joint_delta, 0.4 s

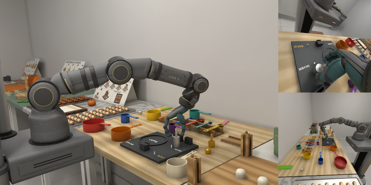R joints 28 69 8 41 4 99 -142, 488 -186 65, -6 -17 -98, -52 84 -12, 40, tips 13 15 104, 18 71 105, 4 64 105. Torso joints 593. Base. Camera -263 -960 444, 59 79 -19, 79 -61 -6

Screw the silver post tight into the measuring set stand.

R500500500500500500500498t500500500i500494500m500500500 B500500500
